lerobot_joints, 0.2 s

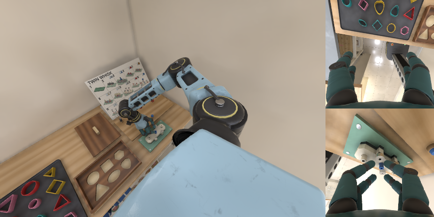R joints 77 53 -111 100 -94 87 -71, 338 -301 80, -42 -24 -88, 50 -87 0, 17, tips 18 -17 131, 19 16 131, -19 17 131, -19 -15 131. L joints -46 80 55 132 90 -101 125, 327 364 288, 0 0 -100, 0 -100 0, 112, tips 19 66 131, 19 -66 131, -19 -66 131, -19 66 131. Torso joints 874. Base. Head -56 51. Camera 95 -63 689, 35 -53 -77, -83 -56 0
{"right_j1.pos": 76.7, "right_j2.pos": 53.3, "right_j3.pos": -111.1, "right_j4.pos": 100.2, "right_j5.pos": -94.3, "right_j6.pos": 87.5, "right_j7.pos": -70.5, "right_grip.pos": 15, "right_thumb_x.pos": 18.3, "right_thumb_y.pos": -17.2, "right_thumb_z.pos": 130.8, "right_index_x.pos": 18.6, "right_index_y.pos": 16.3, "right_index_z.pos": 130.9, "right_middle_x.pos": -18.6, "right_middle_y.pos": 17.4, "right_middle_z.pos": 130.8, "right_ring_x.pos": -18.6, "right_ring_y.pos": -15.5, "right_ring_z.pos": 131.4, "left_j1.pos": -46.3, "left_j2.pos": 80.0, "left_j3.pos": 54.9, "left_j4.pos": 132.4, "left_j5.pos": 90.4, "left_j6.pos": -100.6, "left_j7.pos": 124.6, "left_grip.pos": 100, "left_thumb_x.pos": 18.6, "left_thumb_y.pos": 66.1, "left_thumb_z.pos": 131.0, "left_index_x.pos": 18.6, "left_index_y.pos": -66.1, "left_index_z.pos": 131.0, "left_middle_x.pos": -18.6, "left_middle_y.pos": -66.1, "left_middle_z.pos": 131.0, "left_ring_x.pos": -18.6, "left_ring_y.pos": 66.1, "left_ring_z.pos": 131.0, "t1.pos": 873.5, "forward.pos": 0.0, "left.pos": 0.0, "turn_left.pos": 0.0, "pan.pos": -56.2, "tilt.pos": 50.5}

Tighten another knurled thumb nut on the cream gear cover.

{"right_j1.pos": 78.4, "right_j2.pos": 54.4, "right_j3.pos": -113.7, "right_j4.pos": 106.2, "right_j5.pos": -101.9, "right_j6.pos": 85.9, "right_j7.pos": -78.6, "right_grip.pos": 8, "right_thumb_x.pos": 18.3, "right_thumb_y.pos": -13.2, "right_thumb_z.pos": 130.9, "right_index_x.pos": 18.6, "right_index_y.pos": 11.3, "right_index_z.pos": 130.9, "right_middle_x.pos": -18.6, "right_middle_y.pos": 13.4, "right_middle_z.pos": 130.8, "right_ring_x.pos": -18.6, "right_ring_y.pos": -11.0, "right_ring_z.pos": 131.3, "left_j1.pos": -46.3, "left_j2.pos": 80.0, "left_j3.pos": 54.8, "left_j4.pos": 132.4, "left_j5.pos": 90.3, "left_j6.pos": -100.6, "left_j7.pos": 124.6, "left_grip.pos": 100, "left_thumb_x.pos": 18.6, "left_thumb_y.pos": 66.1, "left_thumb_z.pos": 131.0, "left_index_x.pos": 18.6, "left_index_y.pos": -66.1, "left_index_z.pos": 131.0, "left_middle_x.pos": -18.6, "left_middle_y.pos": -66.1, "left_middle_z.pos": 131.0, "left_ring_x.pos": -18.6, "left_ring_y.pos": 66.1, "left_ring_z.pos": 131.0, "t1.pos": 874.0, "forward.pos": 0.0, "left.pos": -0.1, "turn_left.pos": 0.0, "pan.pos": -56.2, "tilt.pos": 50.5}
